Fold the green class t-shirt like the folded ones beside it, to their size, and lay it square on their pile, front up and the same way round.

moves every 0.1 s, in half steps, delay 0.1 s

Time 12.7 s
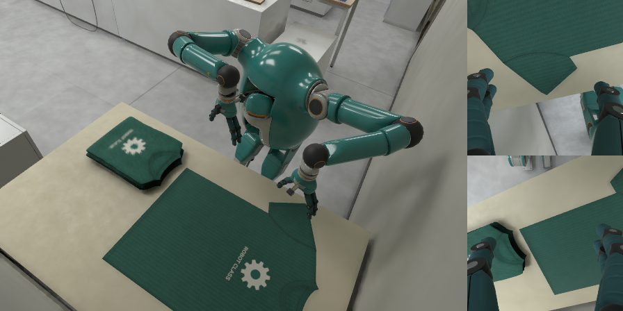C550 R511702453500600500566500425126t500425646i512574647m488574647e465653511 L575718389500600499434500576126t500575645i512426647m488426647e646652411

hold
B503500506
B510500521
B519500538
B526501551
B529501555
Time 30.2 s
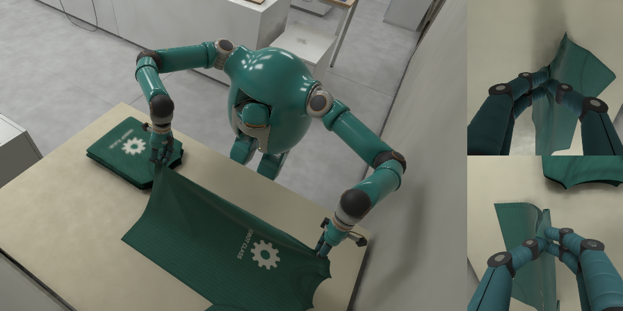C550 R456714419492599486551516585000t500494645i512507646m488507646e438666497 L587712341491599486449483415000t500511646i512494647m488494646e642678400

R491468486498500502500 L491470484496500501500
R492478490498500502500 L494478489
R495486493498500502500 L497484493
hold
R500498500
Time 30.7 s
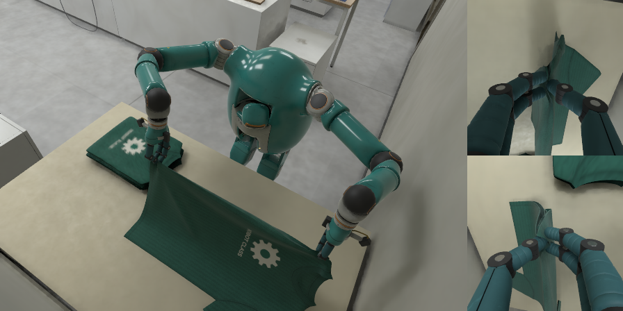C550 R454706415490598484550519584000t500494645i512507646m488507646e440662495 L585705338490598484450481416000t500511646i512494647m488494646e638676398

L500500500
hold
hold
hold
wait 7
R502504502 L502506500
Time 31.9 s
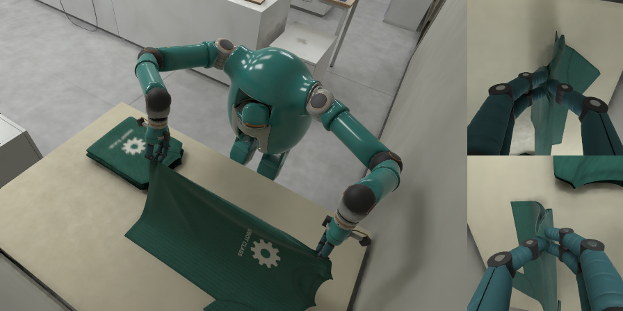C550 R454706415490598484550519584000t500494645i512507646m488507646e440662495 L585705338490598484450481416000t500511646i512494647m488494646e637676398

R501512504e497498507 L504514503
R503524507 L505524507498500500500
R506530511498500502500 L506530511
R507540516 L509540516
R508544520 L511546518500500502500
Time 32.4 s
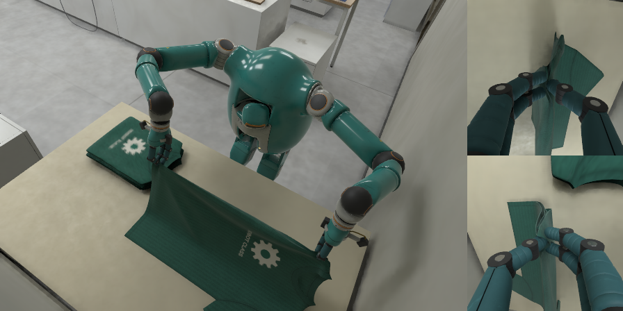C550 R455712417489598483550520584000t500494645i512507646m488507646e438664497 L586711339490598483450480416000t500511646i512494647m488494646e641678399

R512546523 L512546521
R514544523 L514542523500500500500
R515542525 L515540525
R517540530502500498500 L517540528502500498500
R518538532 L518538532
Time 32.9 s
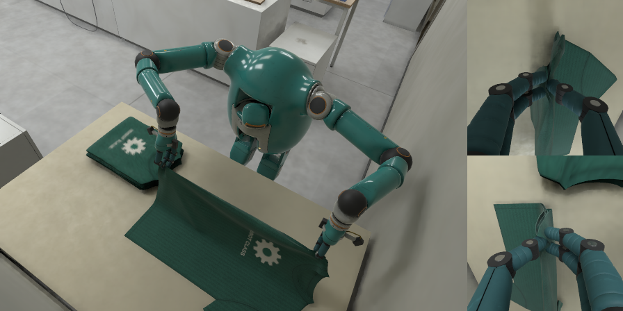C550 R459724424489598483550520584000t500495645i512507646m488507646e435670501 L590723346490598483450480416000t500511646i512494647m488494646e649678405

R518538532502500498500 L520536532e530492524
R518536534 L522536533502500500500
R520536534 L522536535
R520534534502500498500 L520532534
R519536536e495510517 L520534534502498498500
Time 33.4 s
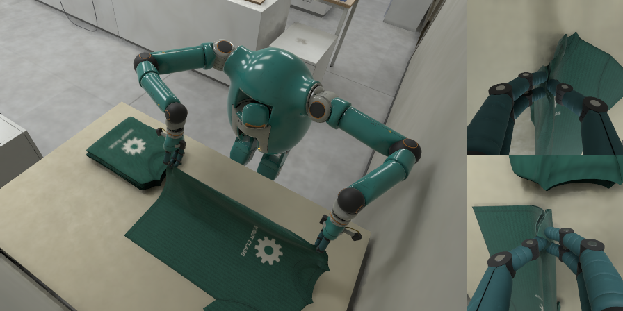C550 R465735434491598484550518584000t500495645i512507646m488507646e431676507 L596734356491598484449481416000t500511646i512494647m488494646e658672413

R520536534e495510515 L520534534
R520536532 L522534533
R518540534502500498500 L520536534502500498500
R518534532502500498500 L518532534504500499500
R518534532504500499500 L518534532
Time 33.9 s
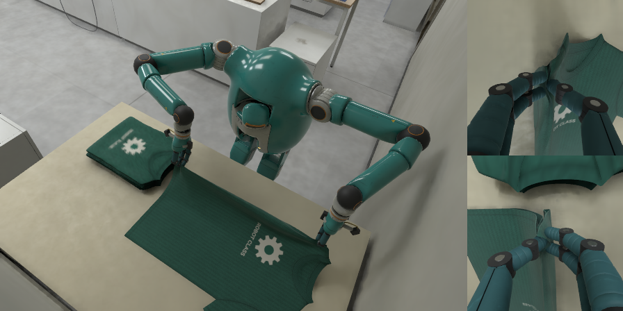C550 R469744442491599485551517585000t500495645i512507646m488507646e430679510 L600742364492599485450483415000t500511646i512494647m488494646e661664417

R518534532 L521534531
R518534534502500498500 L520532532502500498500
R518532534502500498500 L520532532
R520532534502500498500 L520532532502500498500
R520532532502500498500 L520530532
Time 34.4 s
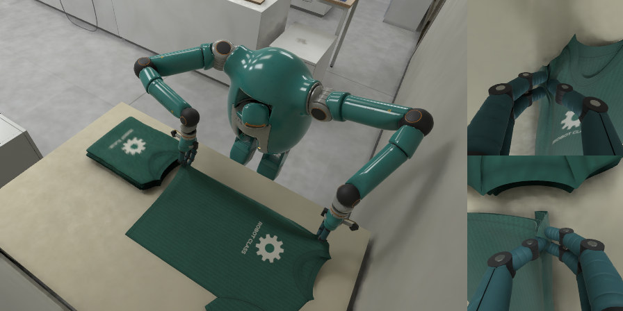C550 R475753451492599487551515585000t500495645i512507646m488507646e429684513 L606752373493599487450485415000t500511646i512494647m488494646e655649419

R520532534 L522530535502500498500
R519530536502498498500 L521528537
R521528537 L521526537502500498500
R521526537502500498500 L521526537
R523526539 L523526539502500500500
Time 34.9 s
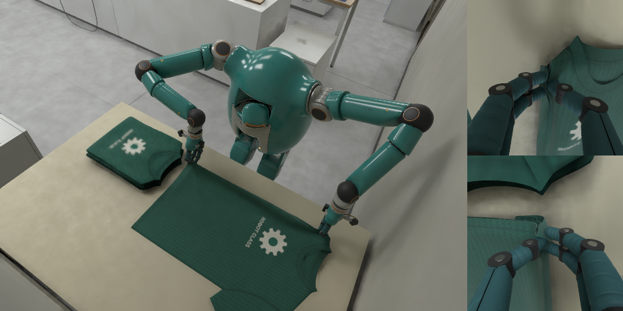C550 R481762462494599489550512585000t500495645i512507646m488507646e429690516 L612760383494599489449488415000t500511646i512494647m488494646e652645420

R521524539502500498500 L523524539502500500500
R519522536 L522520535502500498500
R517516530 L517516528
R512512521502500500500 L512512521
R508508514 L508508514
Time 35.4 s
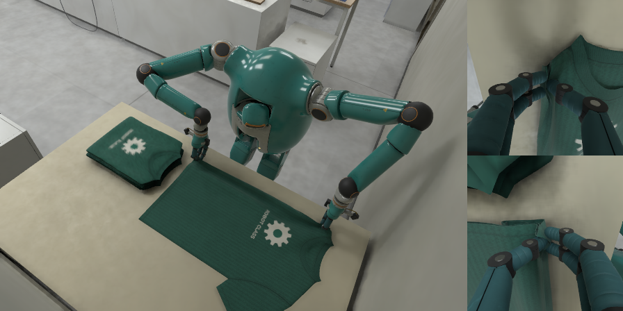C550 R486766470495599490551511586000t500495645i512507646m488507646e429694518 L617765392495599490449489415000t500511646i512494647m488494646e651643420

R503504507 L505504507
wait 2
R500500500
hold
R502500502t500525483i500481489m500480489 L502500500502500500500t500473483i500520488m500519489
R503500505t500504495i500499497m500499497 L502500502t500492494i500501496m500501497
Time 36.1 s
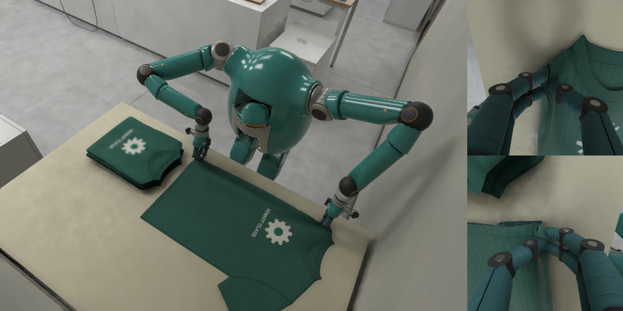C550 R487767471494599491551511586000t500495645i512507646m488507646e429695518 L618766393495599491449489415000t500511646i512494647m488494646e651643420

R503500505500500498500t500481500i500518500m500518500 L503498505t500514499i500481499m500481500
R503500505t500474501i500523501m500524501 L503498505500500498500t500521501i500476501m500476501
R503498505502500498500t500472501i500524501m500525501 L503498505502500498500t500524501i500475501m500475501
R503498505t500485501i500513501m500513501 Lt500513501i500487501m500487501
R504498503t500495500i500505500m500504500 L502498502t500504500m500495500
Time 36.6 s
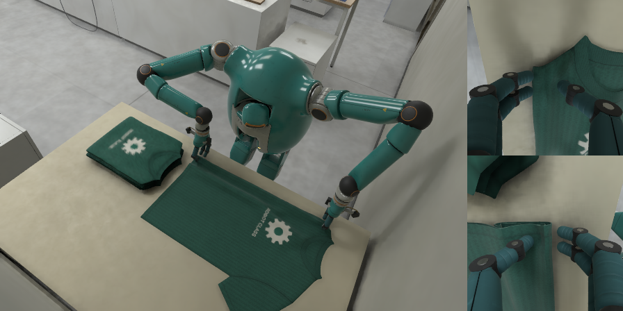C550 R488767472496600492551509586043t500469645i512529646m488530646e429695518 L619766394495600492449491414043t500531645i512471647m488470647e651642420

R503498505 L502498502500500498500
R501496504502502500500t500501500i500499500 L503496505502500498500m500501500
R502494502502502498500 L503496505
R502492502 L502494502
R502492502 L502492502502500498500
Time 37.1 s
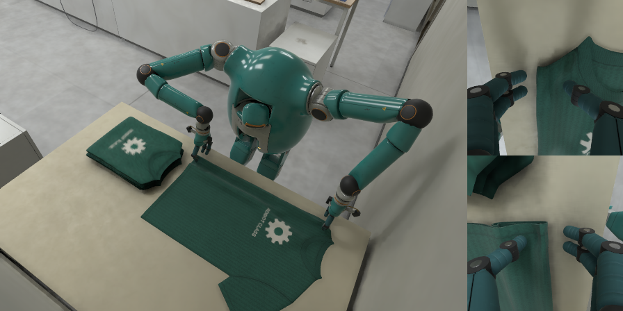C550 R488766473496600493551508585047t500467645i512531647m488532647e429695518 L619765395496600493449492414047t500533645i512468647m488469647e650641420

R502490500502500498500 L500488502
R502486500 L500486500502500498500
R500480500502500498500 L500482500502500498500
R498476498502500498500 L498476498502500498500
R498470498502500498500 L498470498502500498500
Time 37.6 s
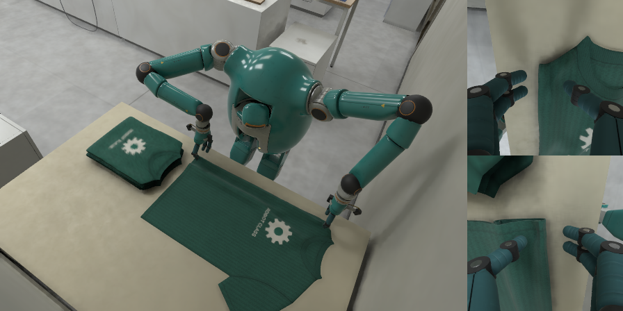C550 R488763474497600495552506586047t500467645i512531647m488532647e429692518 L619762395497600495449494414047t500533645i512468647m488469647e648637421

R498466498502500498500 L498468498502500498500
R498472498502500498500 L498474498
L500488498502500500500
hold
hold
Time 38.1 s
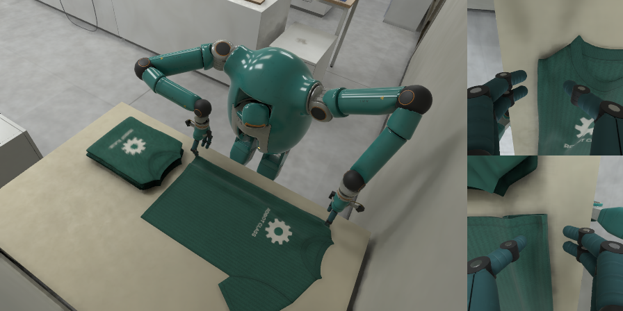C550 R488756473498600496552504586047t500467645i512531647m488531647e428688518 L619755395498600497449496414047t500533645i512468647m488469647e646632425

R500500498 L498500500
R497498493 L495498495
R492496486 L492496488
R486494477 L486494477500500498500
R482492468502500500500 L482494468
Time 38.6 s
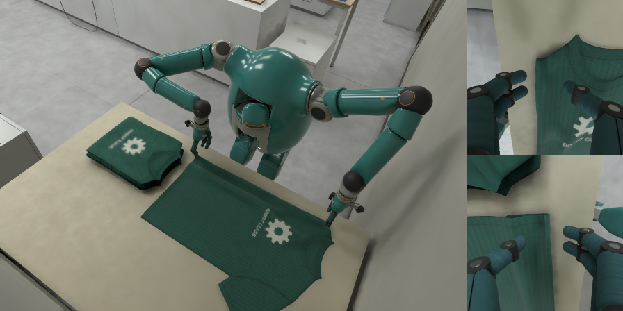C550 R487756472498600497552504586047t500467645i512531647m488531647e428687517 L618754394498600497449496414047t500533645i512468647m488469647e647633424

R477490459 L476494459
R473490450 L471492451502500498500
R470490447502500498500 L469494449
R471492450 L469496451502502500500i500501500
R476496455 L474496456e561622490
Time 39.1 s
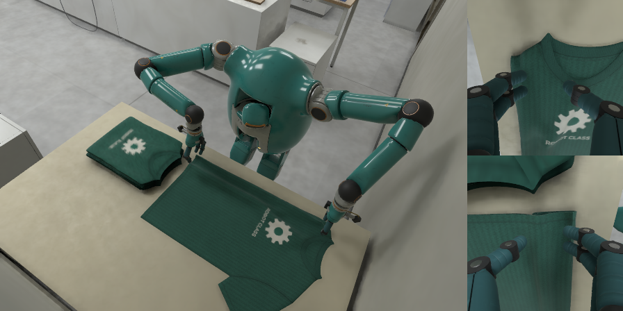C550 R481753460499600499552502586047t500467645i512531647m488531647e429685514 L611753382499600499449499414047t500533645i512468647m488469647e652643420

R479498461 L481496460500500498500e564652494
R479498463500500500500e505492485 L481498462e531632488
R474498458 L474502458
R469496451500500500500 L469500451
R470502447 L467504449
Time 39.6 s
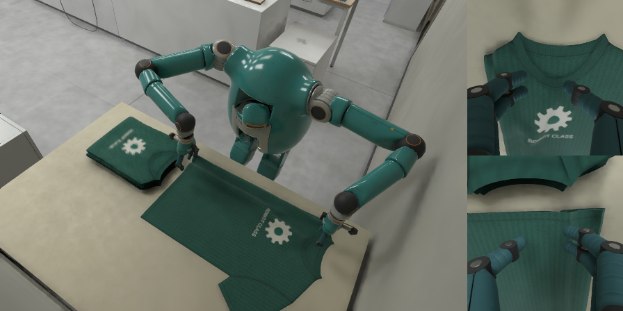C550 R474752449499600499551501586047t500467645i512531647m488531647e431684509 L605752371500600500449499414046t500533645i512469647m488469647e662676416

R468502443 L466504444
R466506442 L466508444
R466510442 L466510444
R466512444 L466512442
R466514444 L466516442
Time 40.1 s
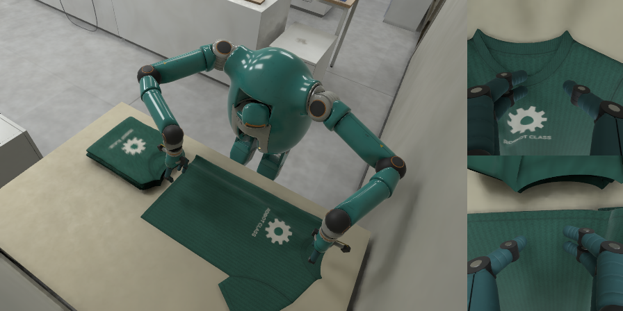C550 R464754432500600501551500586047t500467645i512531647m488531647e436686499 L595754354500600500449500414046t500533645i512469647m488469647e647694405

R468516447 L470520447
R471520451 L472522454
R476524457 L476526459
R479530463 L479530463
R481536472 L483536470
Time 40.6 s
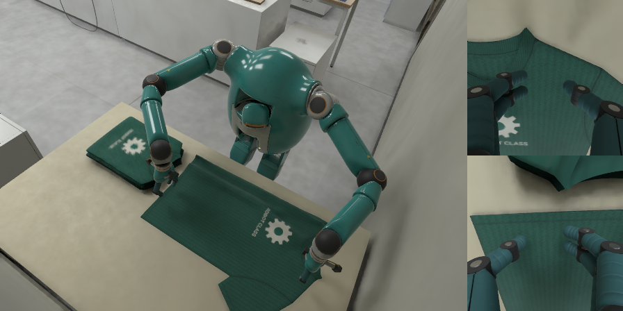C550 R457759420500600501551499586047t500467645i512531647m488531647e442689492 L587759342500600500449500414046t500533645i512469647m488469647e635700399

R486538479 L488538479
R492530486498498502500e513510488 L492530486
R496520491e508504491 L494520491
R497510495 L499512496
hold
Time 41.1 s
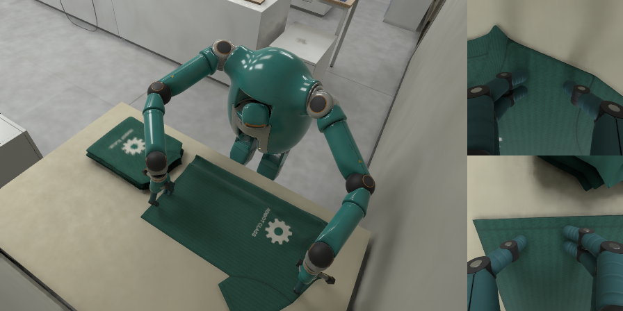C550 R454768415500600500551500586047t500467645i512531647m488531647e446693487 L584767337500600500449500414046t500533645i512469647m488469647e628704397

hold
hold
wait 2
R500502500 L500502500
R500506500 L500504502
R500508500 L500508502
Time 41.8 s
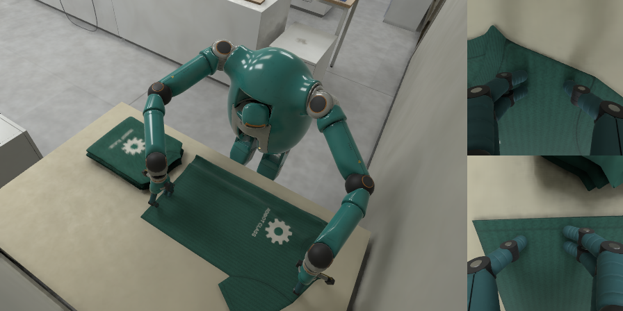C550 R454769415500600500551500586047t500467645i512531647m488531647e446693487 L584768337500600500449500414046t500533645i512469647m488469647e628704397

R500506500 L500508500
R500506500 L500506500
R500508500 L500506500
R500508500 L500508500
R500508500
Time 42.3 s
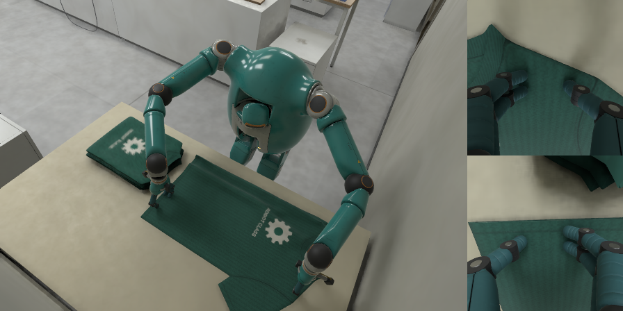C550 R454771415500600500551500586046t500467645i512531647m488531647e447694487 L584769337500600500449500414046t500533645i512469647m488469647e627705397

R500508498
Lm500499500
Ri500501500 Li500499500
Lt500499500
Rt500501500i500501501
Rm500500501
R500508500t500504500i500497501m500496501 Lt500496500i500503500m500503500
R502506502t500505500i500495500 L502506502t500495500i500504500m500504500
